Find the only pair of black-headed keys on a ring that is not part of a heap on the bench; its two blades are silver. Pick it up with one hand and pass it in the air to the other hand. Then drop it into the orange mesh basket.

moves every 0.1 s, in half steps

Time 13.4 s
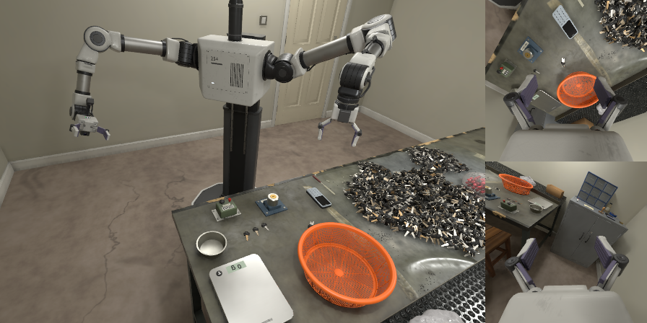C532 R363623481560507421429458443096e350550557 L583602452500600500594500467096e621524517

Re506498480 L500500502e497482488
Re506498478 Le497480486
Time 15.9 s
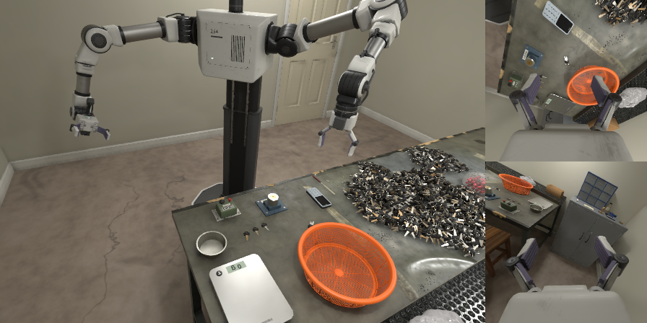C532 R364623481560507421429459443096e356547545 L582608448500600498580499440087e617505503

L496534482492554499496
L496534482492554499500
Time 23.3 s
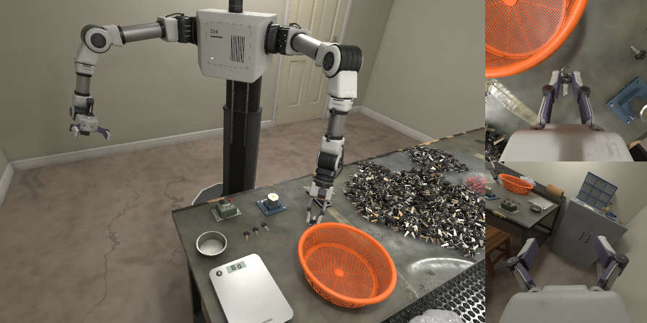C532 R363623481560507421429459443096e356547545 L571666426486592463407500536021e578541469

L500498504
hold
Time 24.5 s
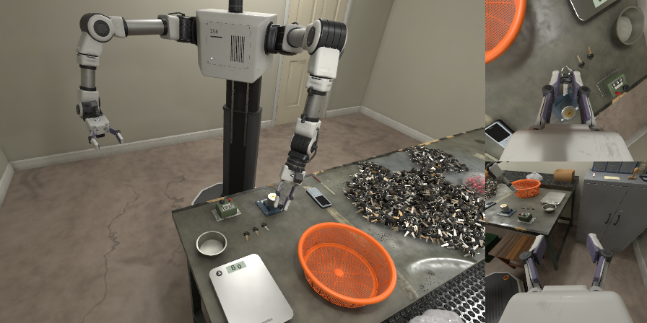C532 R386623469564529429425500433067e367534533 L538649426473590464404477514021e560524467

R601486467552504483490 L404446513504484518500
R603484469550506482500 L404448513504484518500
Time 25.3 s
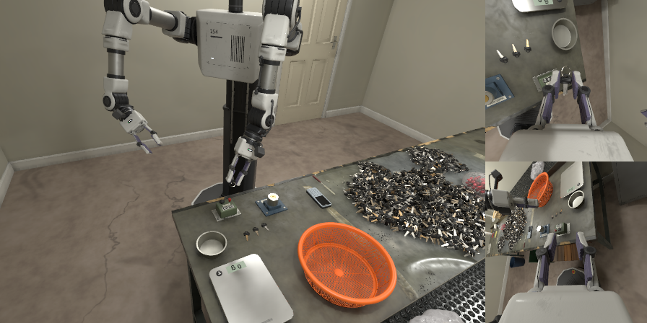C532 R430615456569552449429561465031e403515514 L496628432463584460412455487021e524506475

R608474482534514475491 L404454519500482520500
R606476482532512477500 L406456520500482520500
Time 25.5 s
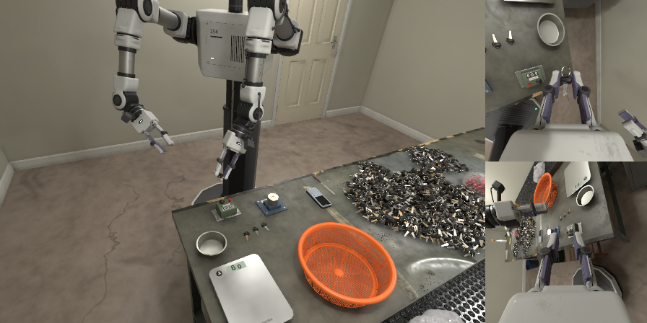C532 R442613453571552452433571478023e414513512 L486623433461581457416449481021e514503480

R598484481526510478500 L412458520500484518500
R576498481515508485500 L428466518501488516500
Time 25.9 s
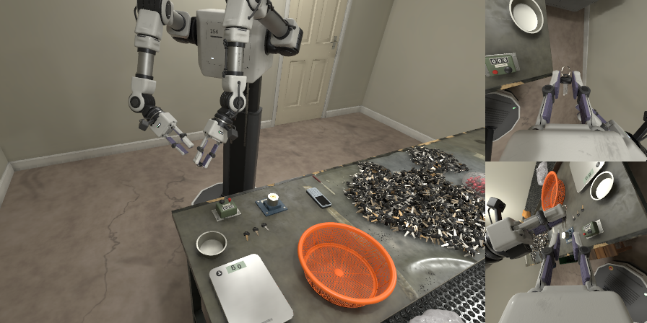C532 R459612449573551455440579492022e429515509 L471616437457577453424441472021e500500490

R508504497
hold
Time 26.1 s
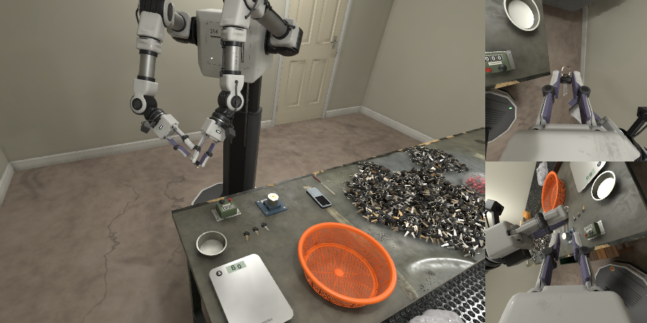C532 R460613448574551455440580492022e429516509 L470616437456577453425440472021e499500491

hold
hold
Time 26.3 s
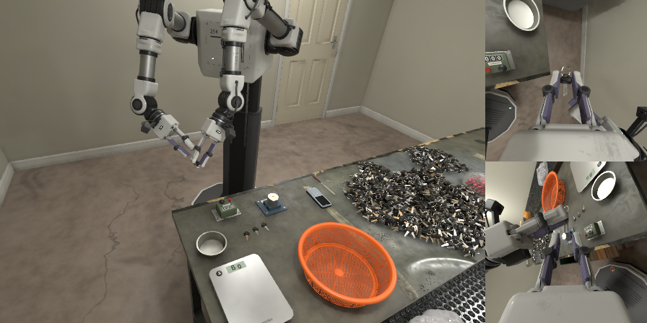C532 R460613448574551455440580492022e429516509 L470616437456577453425440472021e499500491

hold
R500496504
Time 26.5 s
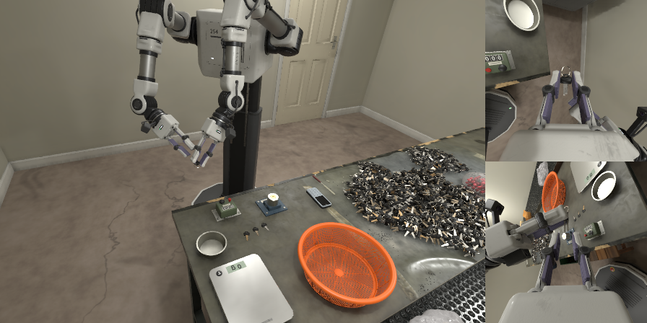C532 R460613448574551455440580492022e429516509 L470616437456576453425440472021e499500491

R500496504 L500498502
hold
hold
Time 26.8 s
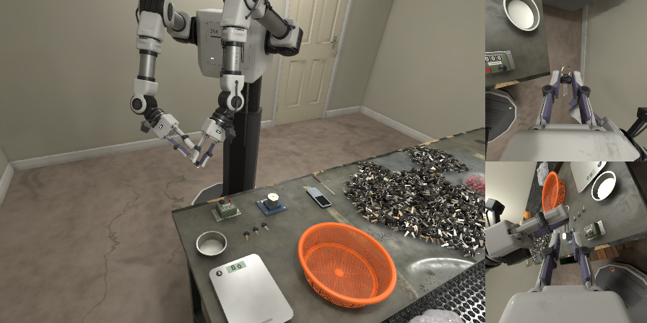C532 R459613448574551455440580492022e429515509 L470616437456577453425440472021e499500491

R510506497
R521512490
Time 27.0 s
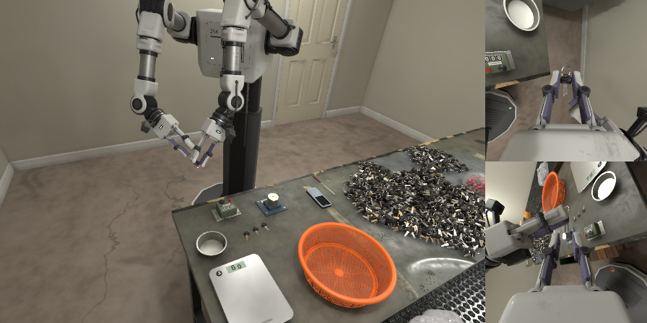C532 R460613448574551455440580492022e430516509 L470616437456576453425440472021e499500491

R523516488498498500500
R519512490
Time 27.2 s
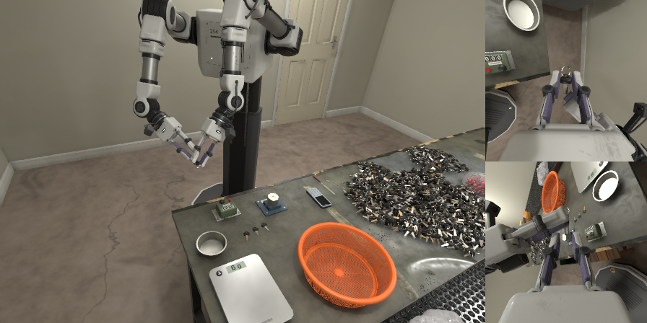C532 R463615446574550456440580491022e431518508 L470616437456577453425440472021e499500491

R515510493
R511506495
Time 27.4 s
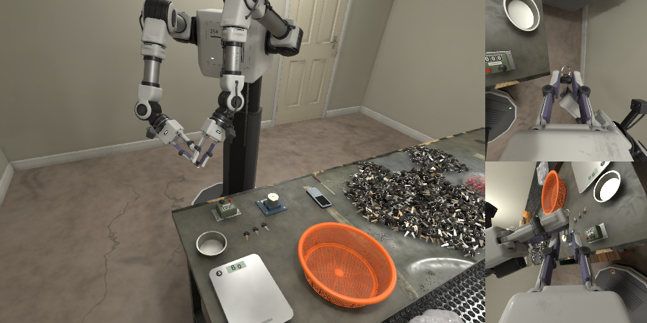C532 R464617445574550456440580490022e432520508 L470616437456577453425440472021e499500491

hold
R502500502
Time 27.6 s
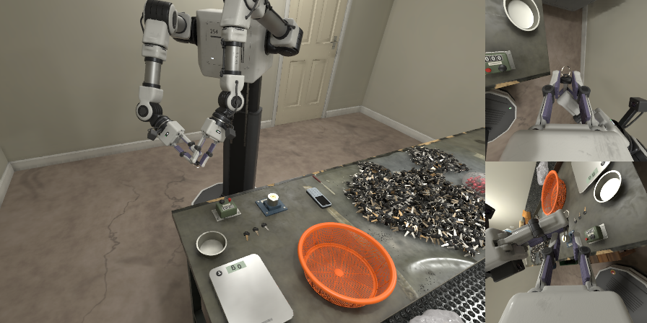C532 R465617445574550456440580490022e433521508 L470616437456576453425440472021e499500491

hold
R500498502500500500478
hold
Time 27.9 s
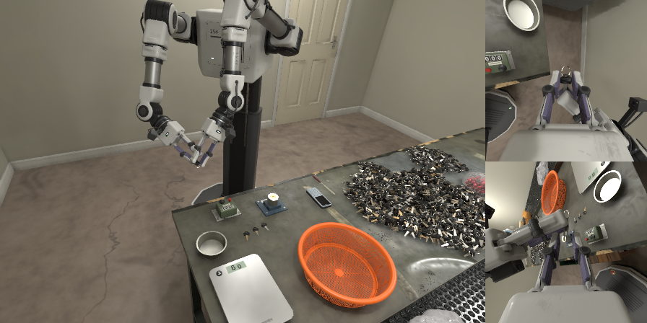C532 R465617445574550456440580491021e433521507 L470616437456576453425440472021e499500491

hold
hold
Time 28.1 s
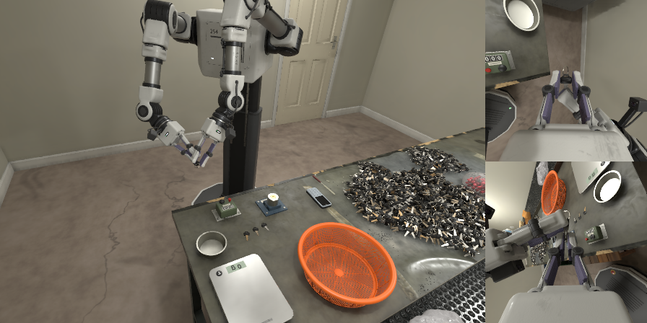C532 R465617444574550456440580491005e433521507 L470616437456576453425440472021e499500491

hold
hold
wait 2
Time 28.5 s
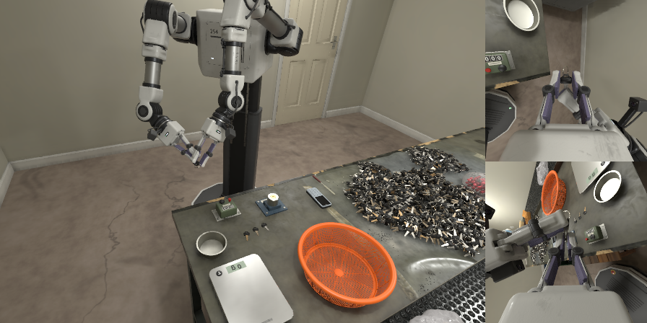C532 R465617444574550456440580491005e433521507 L470616437456576453425440472020e499500491

L500498502500500500519
hold
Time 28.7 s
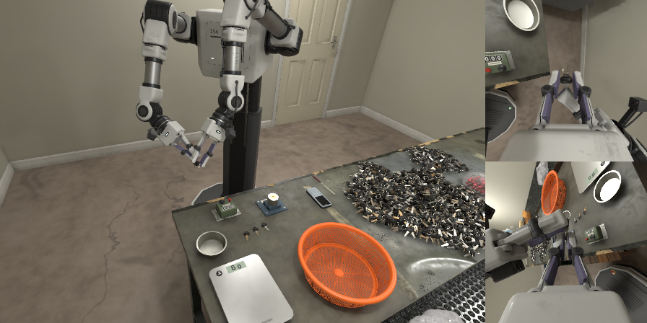C532 R465617444574550456440580491004e432521508 L470616437456576453425440472030e499500491

hold
hold
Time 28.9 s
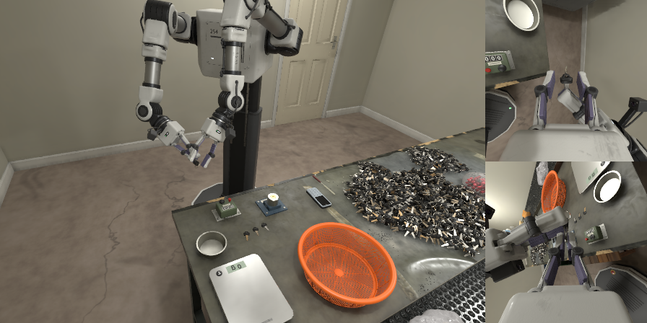C532 R465617444574550456440580491005e432521508 L470616437456576453425440472040e499500491

L508488503500500500503
L522470502
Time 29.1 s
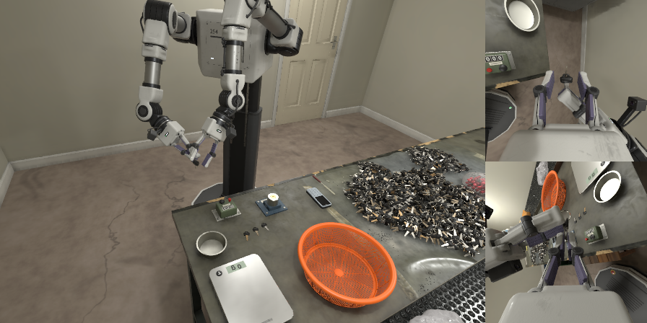C532 R465617444574550456440580491005e432521508 L471614437456576453425440472043e500500491

L544470498502492500500
L571494490508480503500
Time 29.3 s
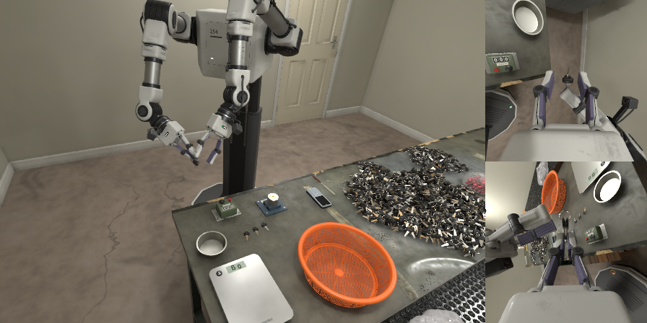C532 R465617445574550456440580490005e432521507 L476611436457577452427440468043e503496490

L590518482512470505500
L596534479512464505500
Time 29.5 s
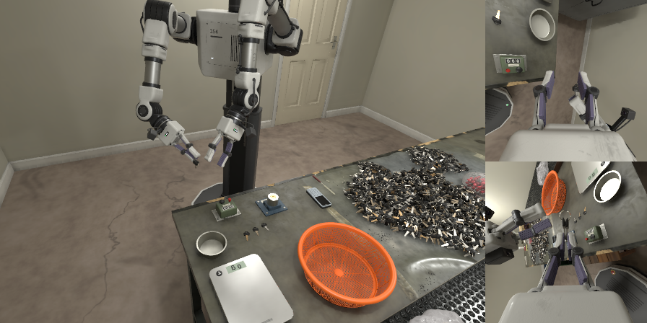C532 R465617445574550455440580491005e432521508 L486614434461578451433440457043e511496486

L599540477512462505503
L598542481512462505500
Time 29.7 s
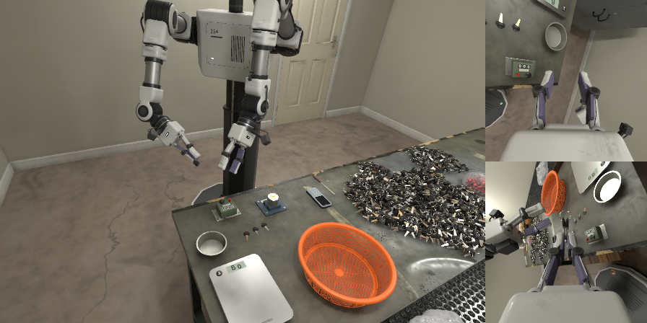C532 R465617444574550456440580491005e432521507 L497619431466580450441440446046e520499480

L598540483510460505500
L598538485508460503500
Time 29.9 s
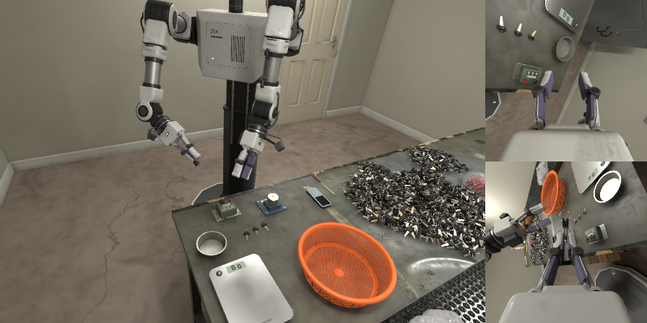C532 R465617444574550456440580491005e432521508 L507623429471581448451441436046e529502476

L598538485508460503500
L598538485508460503500
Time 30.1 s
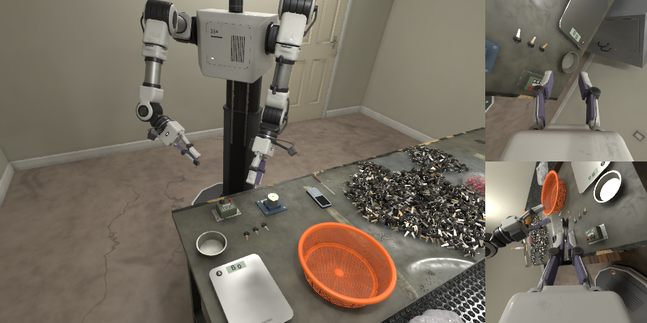C532 R465617444574550456440580491005e433521508 L518627427477582447461443428046e538505473

L598538485506460503503
L600538487506462501500
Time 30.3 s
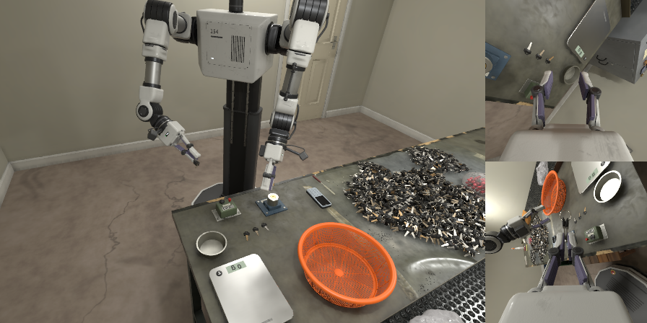C532 R465617444574550456440580491005e433521508 L529632425484583447473444422048e546509470

R500498504 L601538489506462501500
L601536489506460501500
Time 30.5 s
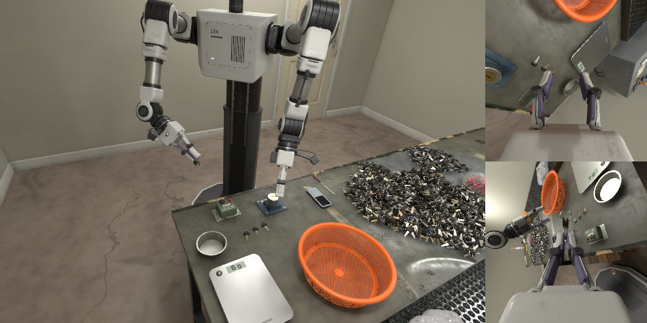C532 R465617444574550456440580491005e433521508 L539636423490584447485446417049e554513469

L601534491504460500500
L599534493504462500500
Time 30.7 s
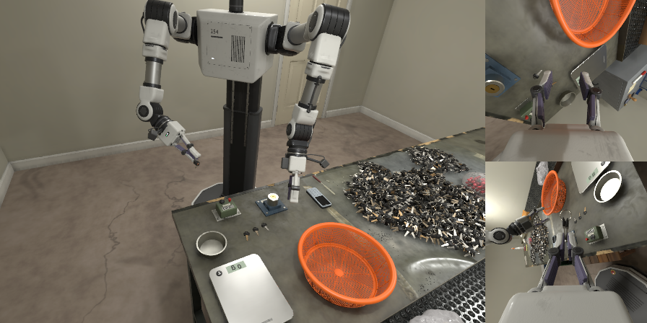C532 R465617444574550456440580491005e433521508 L550640422497585448497448415049e561516469

L601534495504462500500
L597532495502464500500
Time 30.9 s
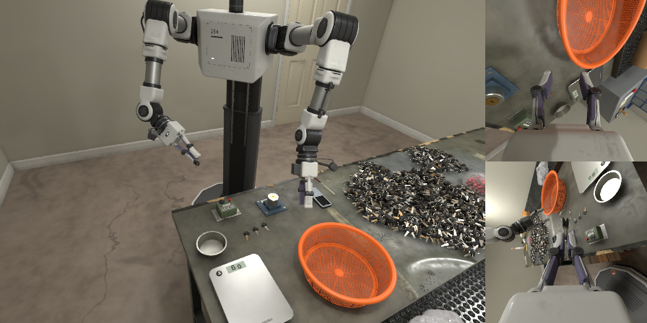C532 R465617444574550456440580491005e433521508 L561644421503586449509449414049e568520469

L585526496502468498500
L564518500500476498500
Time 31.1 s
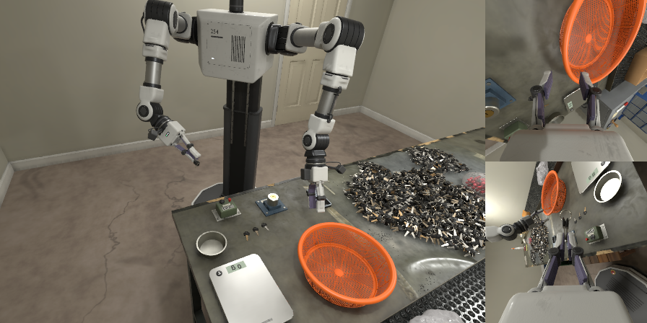C532 R465617444574550456440580491004e432521508 L569646420508586450518450415049e573523469

L538510501500484498500
hold
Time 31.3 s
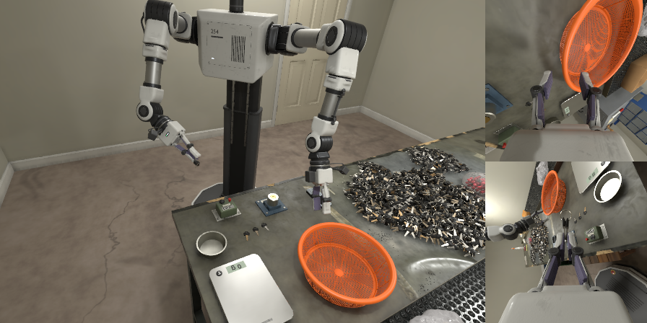C532 R465617444574550456440580491004e432521508 L573648420510586451522450416049e575525470

L502498502
hold
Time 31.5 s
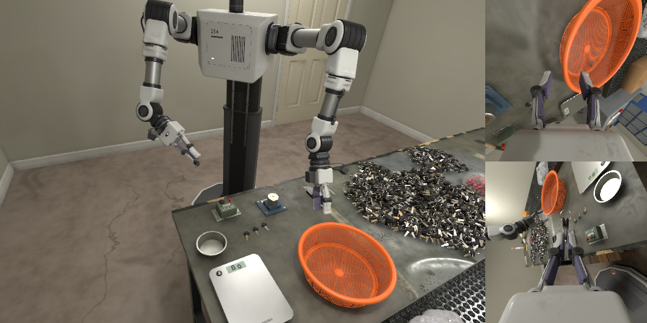C532 R465617444574550456440580491004e432521508 L573648420511586451522450416049e575525470

hold
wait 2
L498496500
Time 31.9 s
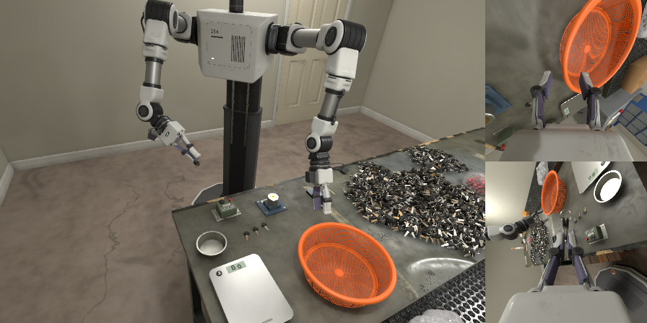C532 R465617444574550456440580491004e432521508 L573648420511586451522450416049e575525470

hold
hold
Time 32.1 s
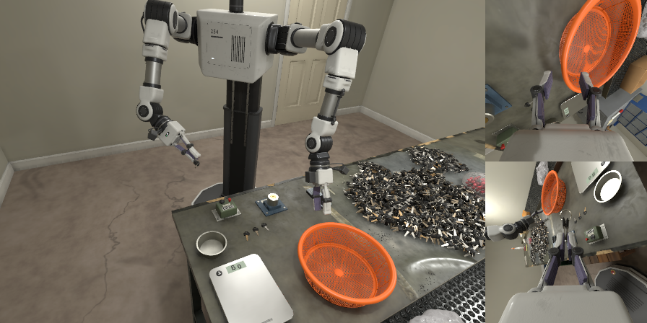C532 R465617444574550456440580491004e432521508 L573648420511586451522450416049e575525470

hold
L502512496
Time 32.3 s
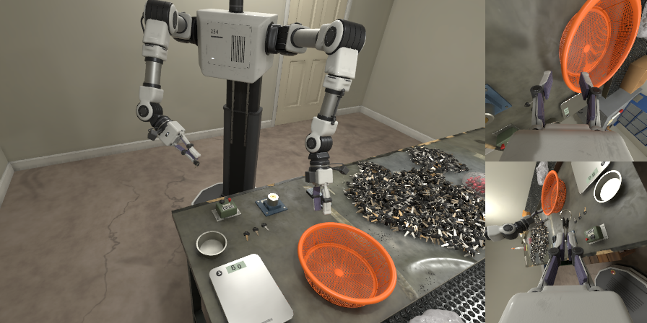C532 R465617444574550456440580491004e432521507 L573648420511586451522450416049e575525470

L505530486500498498500
L506544480
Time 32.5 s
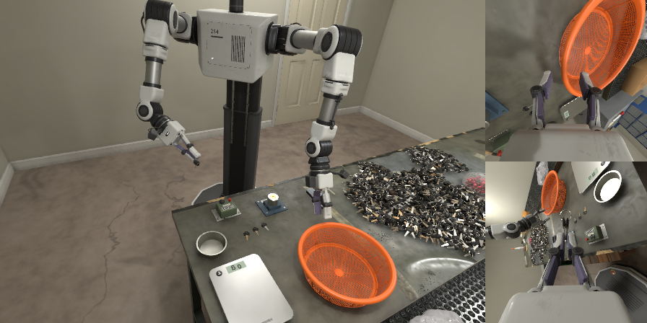C532 R465617445574550456440580491004e432521508 L574652418512586451522450416049e573528468

L506548476500498498500
L506544478500498496500
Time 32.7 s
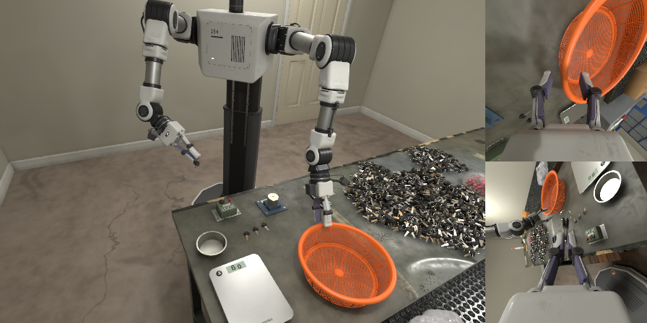C532 R465617444574550456440580491004e432521508 L574658415513587452522450416049e569534467

L505536484
L505524490
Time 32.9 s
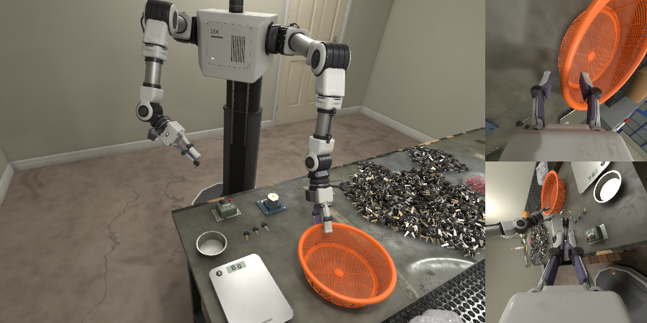C532 R465617444574550456440580491004e432521508 L575662413514587452522450416049e567539466

L505516494500500500460
L500506498500500500460
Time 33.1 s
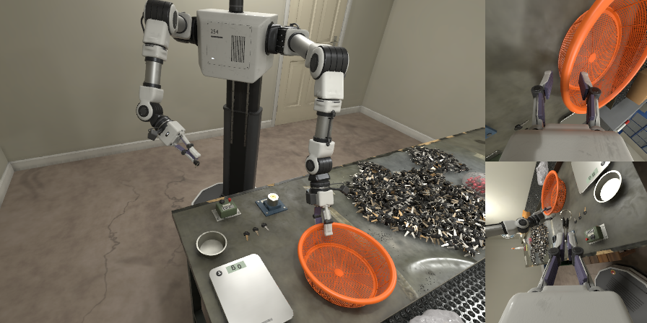C532 R465617445574550456440580491004e432521508 L576663412514587452522450416039e566541466

L498500500500500500460
L498498502498500500471
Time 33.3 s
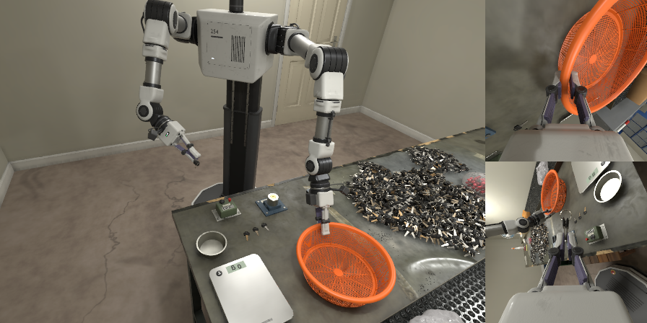C532 R465617444574550456440580491004e432521508 L575663412514587452522450416012e566542466

L500498504
L500498504500500498500
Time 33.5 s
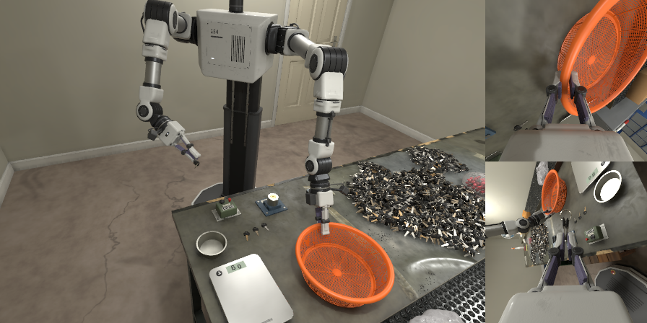C532 R465617444574550456440580491004e432521508 L575663412514586452522450416011e566542466

L500494504
L493476505
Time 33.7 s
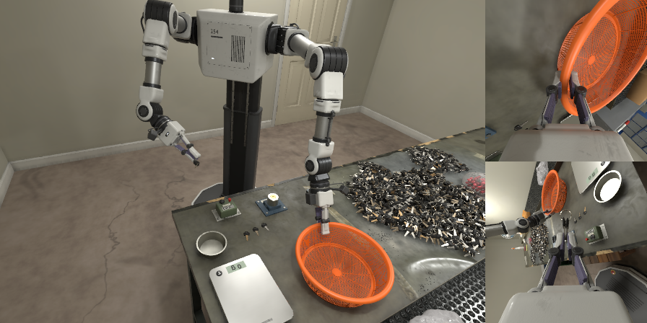C532 R465617444574550456440580491004e432521508 L575663412514587452522450416011e566542466

L485454507
L467436509500504500500
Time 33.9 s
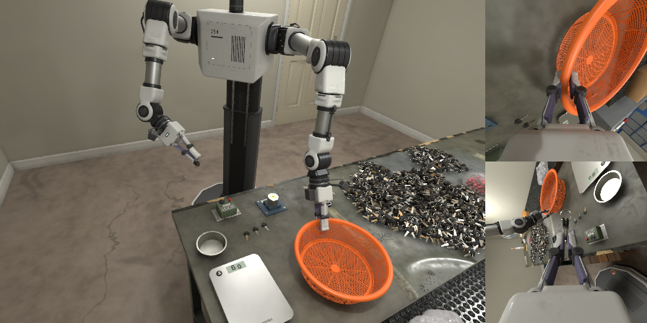C532 R465617444574550456440580491004e432521508 L573657413514587452522450416011e566537466

L447426513498510500500
L426434517498516500500
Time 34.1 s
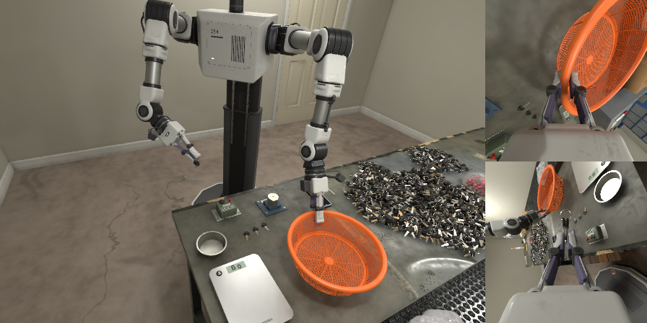C532 R465617444574550456440580491004e432521508 L567650414512586451518449416011e566530467

L410446520500520500500
L404456521500522500500
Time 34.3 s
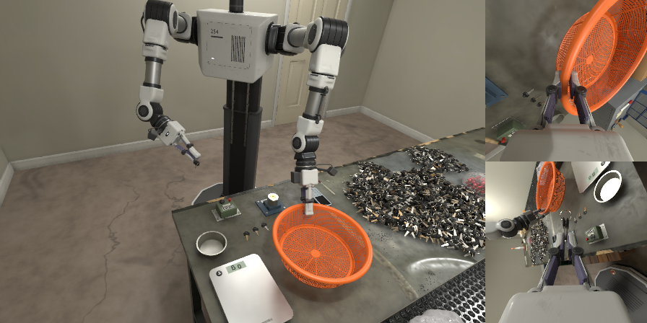C532 R465617445574550456440580491004e432521508 L557645416509587451511450414011e562524467

L401462523500522500500
L401472529500522500500
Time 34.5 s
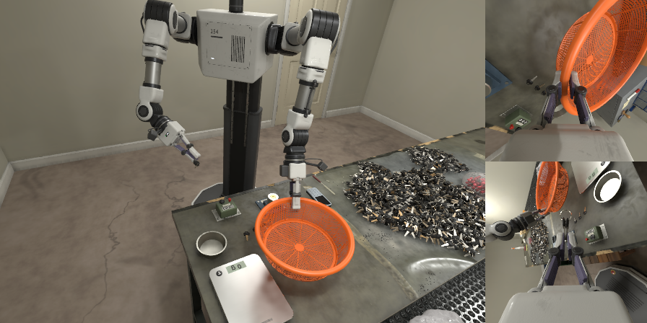C532 R465617444574550456440580491004e432521508 L547641419505587450504450414011e555519467

L399480533500522502500
L396490535500522502500
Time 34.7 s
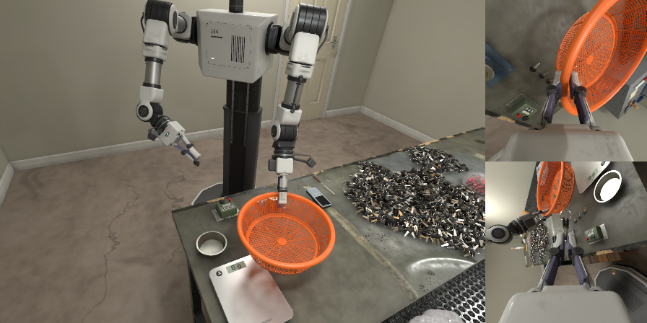C532 R465617444574550456440580491004e433521508 L536640422501587450497450413011e547516468

L396496535500520502500
L396498535500522502500
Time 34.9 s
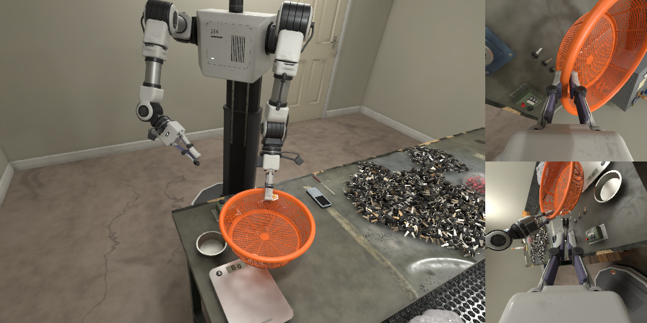C532 R465617444574550456440580491004e433521508 L525640426497587450491450414011e536515469

R498498502500500502500 L396498537500524502500
R494502495503490512500 L396498539498524502500
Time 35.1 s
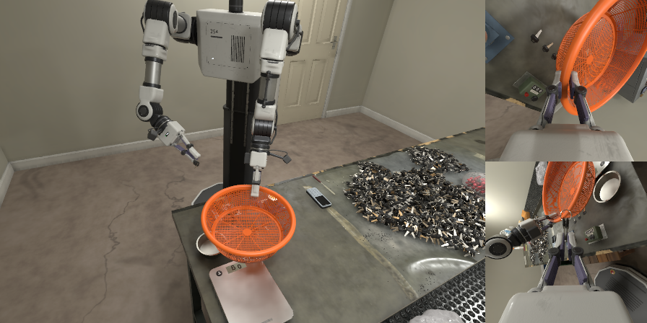C532 R465617444574552457439579490004e433521508 L514639429493587451484450415011e527515471

R489506487506482523500 L398498541498522502500
R480506476505478535500 L398500541500524502500
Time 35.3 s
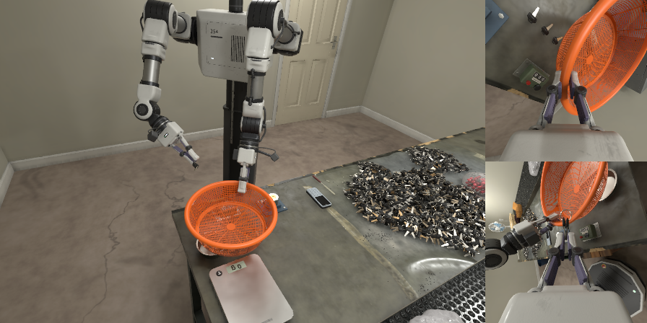C532 R464619442571560464433573487004e432521507 L504640434489586451477450417011e516515475

R473504467498476544500 L398500541500524500500
R469514461494476548500 L402498541500522502500
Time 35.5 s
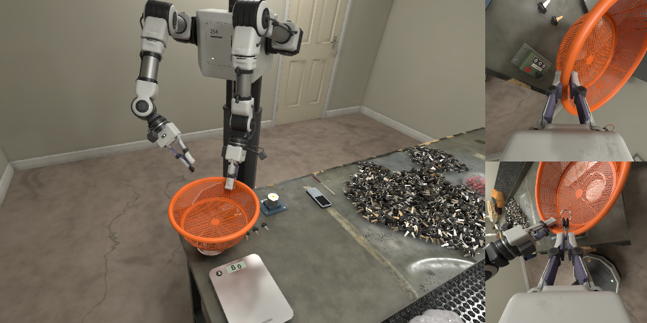C532 R461619438564571470423561479004e433521507 L494640438486587452470450419011e507515479

R470534459490476545500 L408498542500522502500
R473562461488478541500 L426498535500518502500
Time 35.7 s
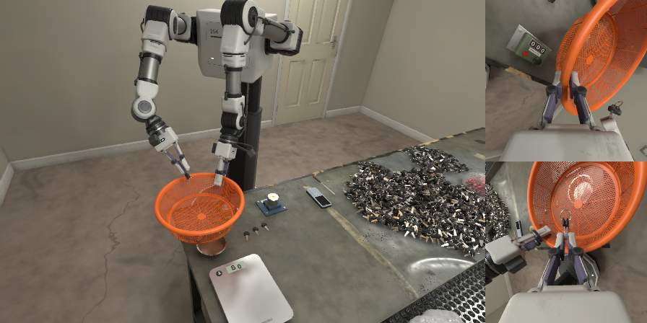C532 R457624433555579473417547470004e433525507 L484640442482587453464450421011e498515484

R479580468491482535500 L447498525500512502500
R486574479495488528500 L473498514500508502500
